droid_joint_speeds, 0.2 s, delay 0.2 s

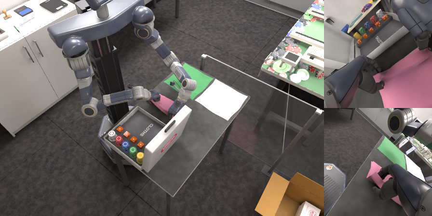R joints 22 19 -74 99 46 -76 -45, 279 91 14, -1 2 -100, -18 98 2, 19, tips 16 32 123, 23 64 124, 6 67 124, -10 40 65, -21 39 59. L joints 46 33 -63 84 62 -81 -62, 459 121 16, 0 -1 -100, -18 98 -1, 28, tips 16 -25 124, 24 -68 125, 6 -68 125, -10 -40 66, -21 -39 59. Torso joints 596. Base. Camera 1118 -474 1284, -48 37 -80, 63 78 -2

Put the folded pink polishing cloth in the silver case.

[-0.07, 0.04, 0.02, -0.03, 0.02, 0.03, 0.04, 0.86, 0.005, 0.031, -0.009, -0.004, -0.009, -0.006, 0.000, -0.005, -0.005, 0.000, -0.001, -0.006, -0.001, 0.000, -0.006, 0.00, 0.00, 0.00, 0.00, 0.00, 0.00, 0.00, 0.82, 0.001, -0.010, 0.000, 0.000, 0.018, 0.000, 0.000, 0.009, 0.000, 0.000, 0.000, 0.000, 0.000, 0.000, 0.000, 0.000, 0.000, 0.000, 0.00]
